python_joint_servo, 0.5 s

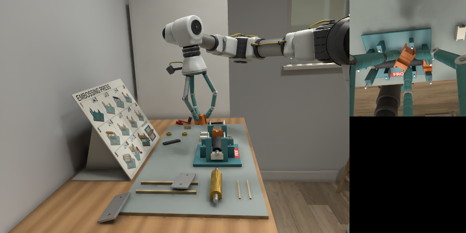R joints 90 63 -73 106 -84 105 -1, 462 -272 143, -9 3 -100, -71 -70 4, 25, tips 0 -21 199, 16 9 199, -15 9 199. Torso joints 277. Base. Camera 556 721 379, -1 -97 -23, -100 2 -6
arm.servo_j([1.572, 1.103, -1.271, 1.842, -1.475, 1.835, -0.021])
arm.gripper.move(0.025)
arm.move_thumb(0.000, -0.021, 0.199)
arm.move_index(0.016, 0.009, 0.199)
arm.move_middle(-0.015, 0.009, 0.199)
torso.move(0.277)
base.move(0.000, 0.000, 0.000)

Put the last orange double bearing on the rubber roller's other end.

arm.servo_j([1.640, 0.897, -1.338, 1.924, -1.383, 1.817, -0.326])
arm.gripper.move(0.010)
arm.move_thumb(0.000, -0.014, 0.198)
arm.move_index(0.015, 0.005, 0.198)
arm.move_middle(-0.014, 0.005, 0.198)
